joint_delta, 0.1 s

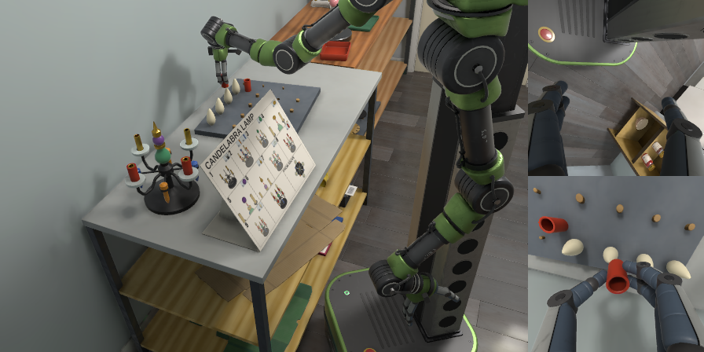R joints 48 41 58 -32 -76 -124, 481 -750 924, 0 1 -100, 22 98 1, 19, tips 0 -19 145, 12 17 146, -12 18 146. L joints 1 -25 71 -1 -109 -1, 20 222 594, -39 0 -92, -92 0 39, 126, tips 0 75 145, 12 -74 147, -12 -74 147. Torso joints 650. Base. Camera 559 1006 1810, -9 -78 -62, -98 17 -7

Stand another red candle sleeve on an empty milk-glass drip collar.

R441517495507497479485t500508497i500492498m500493497 B500500500
